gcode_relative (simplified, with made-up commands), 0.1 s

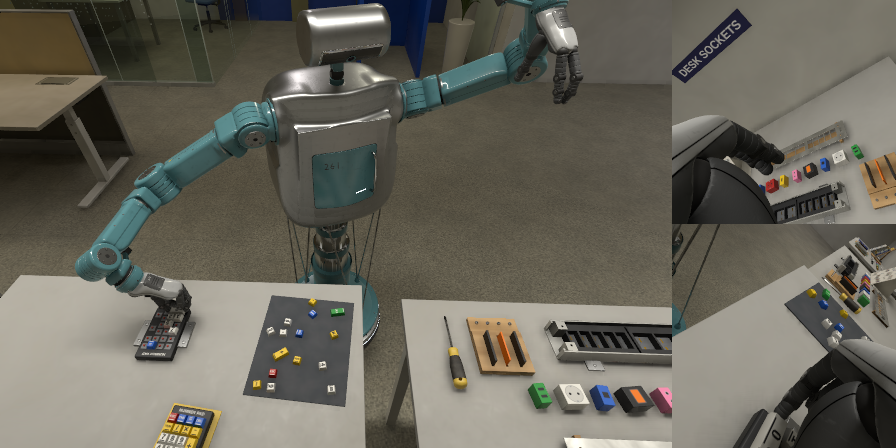R 307 -532 39, 0 0 -100, 34 94 0, 16, tips 15 26 124, 16 69 125, 7 45 63. L 397 320 530, 0 0 -100, -100 0 0, 96, tips 15 12 123, 21 -106 124, 4 -106 125. Base. Camera 939 -332 819, -69 26 -68, 35 94 0

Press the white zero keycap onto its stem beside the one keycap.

T1 G91 G1 X-0.2 Y0.4 Z-4.5 A0.0 B0.0 C0.0 S1.2
